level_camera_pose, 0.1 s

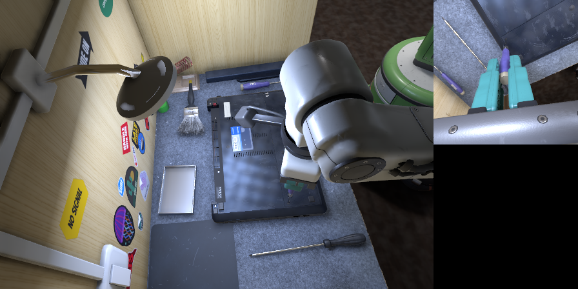R 86 449 205, 0 100 0, 28 0 96, 13. Camera 1353, -9 84 53, 99 11 0
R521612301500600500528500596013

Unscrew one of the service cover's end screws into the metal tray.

R522612301500600500572500569004
